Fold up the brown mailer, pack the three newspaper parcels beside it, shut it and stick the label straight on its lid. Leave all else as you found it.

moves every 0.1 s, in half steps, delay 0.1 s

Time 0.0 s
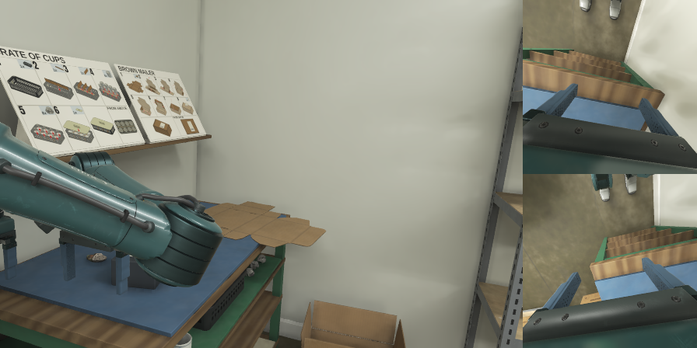C511 R430591411500600499406500533110e480544356 L354606451500600501405500532110e307577397

hold
L499478494e483492515
L496444488e437464557
L492420483e409434587
L496504502498498499500
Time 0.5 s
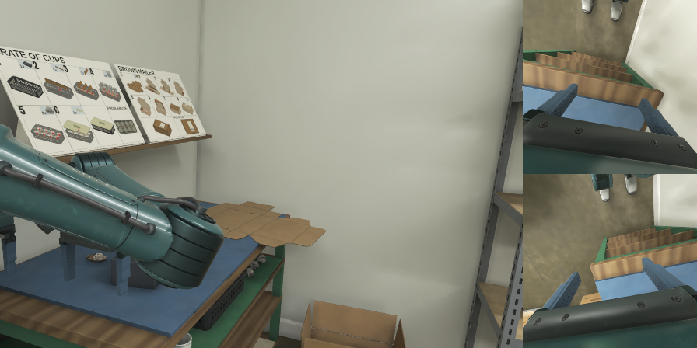C511 R431591410500600500406500533110e480544356 L355602449500600501405500532110e304576400

hold
hold
L497500501
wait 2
B500499501
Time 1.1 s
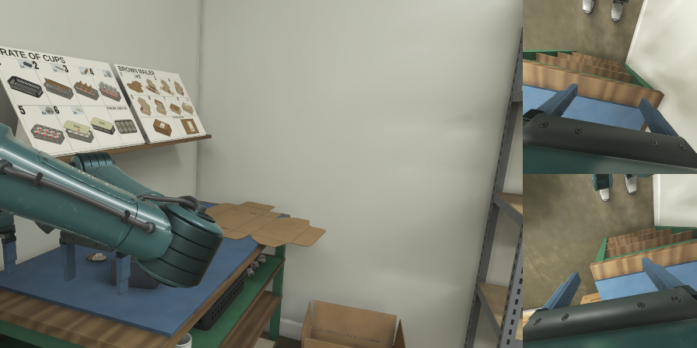C511 R430591411500600499406500533110e480544356 L355602449501600500405501532110e305576400

B500497502
B500495504
B499493505
B499492506
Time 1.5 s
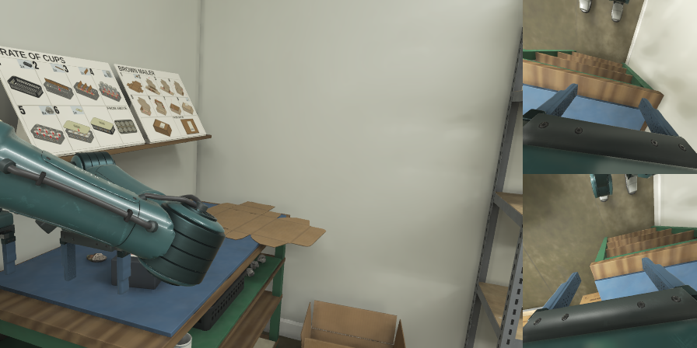C511 R431591411500600499405500532110e481544356 L355603448501600500405501531110e306576398

B500490508
B500488509
B500485511
B499484512
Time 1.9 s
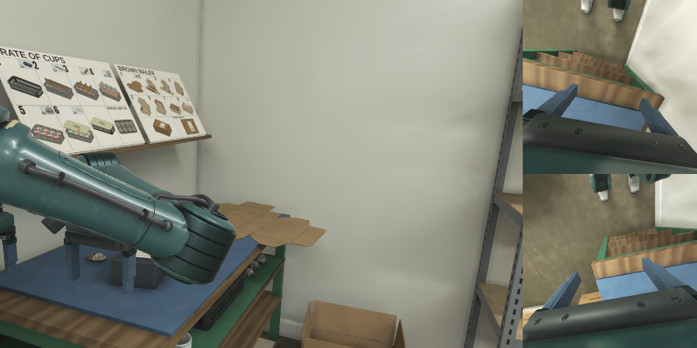C511 R433591411500600499404500530110e485544358 L357603446501600500404501529110e309576395

B499482514
B499480515
B500479516
B500477517
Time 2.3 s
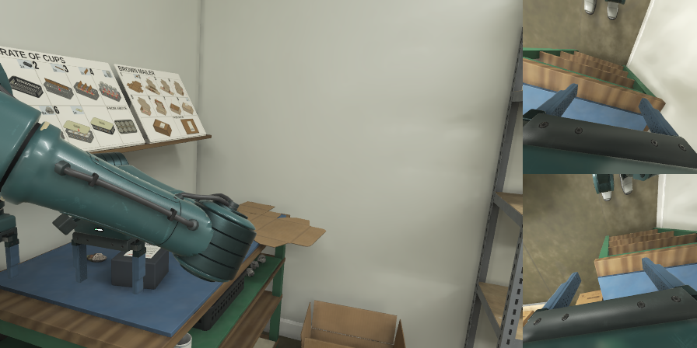C511 R437591411500600499403500526110e490544360 L359603443501600500403501525110e312576391

B499475519
B499474520
B499472521
B499471522
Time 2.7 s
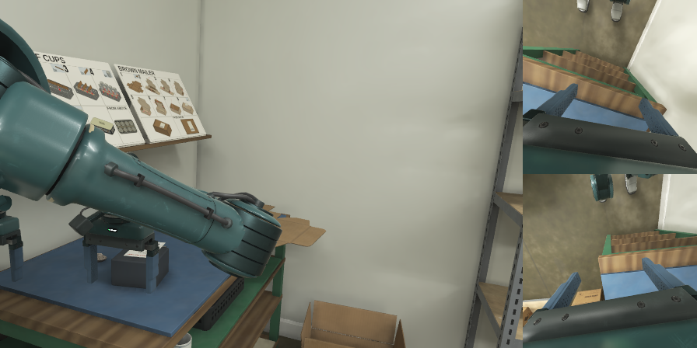C511 R444591412500600499402500520110e501544364 L364603439501600500402501519110e321576383

B499470523
B499468525
B500467525
B500466526
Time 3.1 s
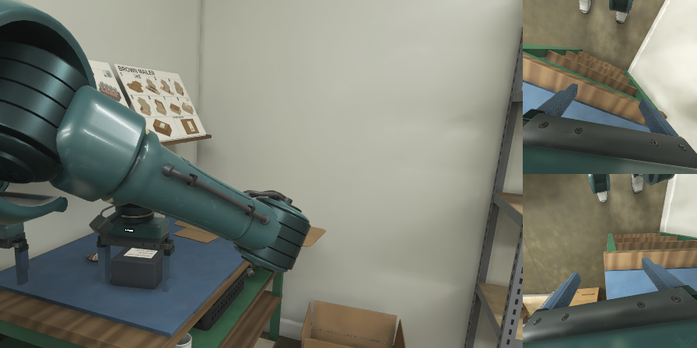C511 R449591413500600499401500513110e508544368 L368603435501600500401501513110e328576378

B499465527
B499463528
B499462528
B499461529
